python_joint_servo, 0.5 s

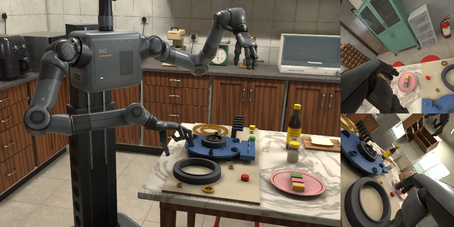R joints 21 39 -63 121 8 -36 13, 458 64 141, 40 21 -89, 31 88 35, 87, tips 17 -2 124, 28 100 125, 6 102 125, -13 40 67. L joints 11 65 29 122 79 -98 8, 480 407 439, 2 0 -100, -96 29 -2, 92, tips 17 8 123, 28 -100 125, 6 -102 125, -13 -40 67. Torso joints 700. Base. Camera 1419 -828 681, -72 63 -29, 66 75 2
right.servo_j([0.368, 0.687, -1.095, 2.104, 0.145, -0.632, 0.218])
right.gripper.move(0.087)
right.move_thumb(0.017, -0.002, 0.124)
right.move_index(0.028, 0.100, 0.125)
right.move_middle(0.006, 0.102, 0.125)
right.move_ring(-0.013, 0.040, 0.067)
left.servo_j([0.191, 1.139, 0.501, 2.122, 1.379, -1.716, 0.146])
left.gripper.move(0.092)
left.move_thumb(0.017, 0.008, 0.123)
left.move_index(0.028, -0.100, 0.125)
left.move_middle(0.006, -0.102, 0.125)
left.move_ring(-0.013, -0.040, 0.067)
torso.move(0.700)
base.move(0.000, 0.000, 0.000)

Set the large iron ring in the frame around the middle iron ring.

right.servo_j([0.289, 0.621, -1.114, 1.937, 0.068, -0.501, 0.194])
right.gripper.move(0.046)
right.move_thumb(0.017, 0.017, 0.124)
right.move_index(0.026, 0.078, 0.125)
right.move_middle(0.006, 0.078, 0.125)
right.move_ring(-0.013, 0.041, 0.067)
left.servo_j([0.071, 0.950, 0.419, 2.190, 1.402, -1.546, -0.303])
left.gripper.move(0.052)
left.move_thumb(0.017, -0.013, 0.124)
left.move_index(0.026, -0.078, 0.125)
left.move_middle(0.006, -0.078, 0.125)
